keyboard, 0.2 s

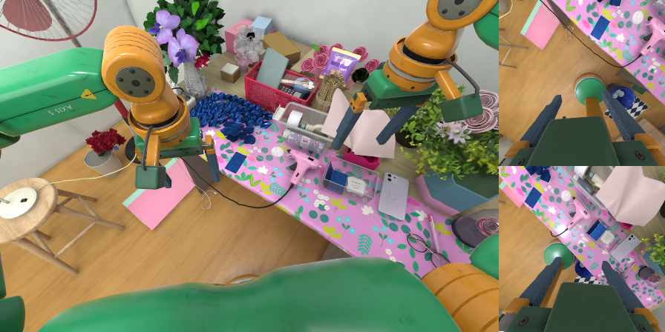R 211 311 249, 0 100 0, 99 0 14, 80. L -109 348 186, 0 100 0, 99 0 14, 80. Camera 593, 0 85 53, 100 0 0

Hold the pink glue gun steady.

L> x3
